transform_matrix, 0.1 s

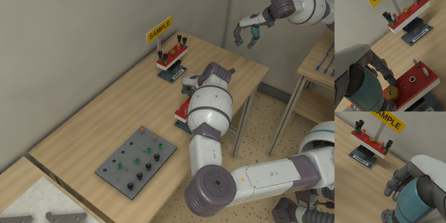R 690 -115 239, 0 0 -100, 99 15 0, 28, tips 21 34 153, 34 82 155, 9 82 154. L 676 258 149, 1 0 -100, -100 3 -1, 14, tips 12 -34 153, 32 -82 155, 9 -55 88. Camera 92 997 1123, 47 -47 -75, -71 -71 0
right matrix: -0.148 0.989 -0.004 0.690 0.989 0.148 0.002 -0.115 0.002 -0.004 -1.000 0.239; gripper: 0.028; thumb: 0.021 0.034 0.153; index: 0.034 0.082 0.155; middle: 0.009 0.082 0.154
left matrix: -0.026 -1.000 0.007 0.676 -1.000 0.026 -0.003 0.258 0.003 -0.007 -1.000 0.149; gripper: 0.014; thumb: 0.012 -0.034 0.153; index: 0.032 -0.082 0.155; middle: 0.009 -0.055 0.088

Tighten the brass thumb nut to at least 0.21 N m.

right gripper: 0.029; index: 0.034 0.083 0.155
left thumb: 0.021 -0.035 0.152; index: 0.023 -0.080 0.154; middle: 0.009 -0.055 0.087
